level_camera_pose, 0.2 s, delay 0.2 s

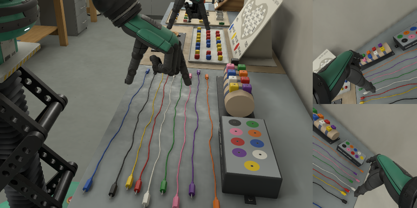R 7 257 553, 0 100 0, 100 0 -4, 72, tips 15 -12 123, 16 105 124, 6 44 74, -10 40 66, -21 39 60. L 103 253 936, 0 100 0, -100 0 4, 72, tips 15 12 123, 16 -105 124, 6 -44 74, -10 -40 66, -21 -39 60. Base. Camera 508, 1 49 87, 100 -1 0
R502564388500600500600500496072t500500500i500500500m500500500r500500500l500500500 L526563484500600500400500504072t500500500i500500500m500500500r500500500l500500500 B500500500

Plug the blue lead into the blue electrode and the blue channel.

R502564389500600500600500496072 B519529443
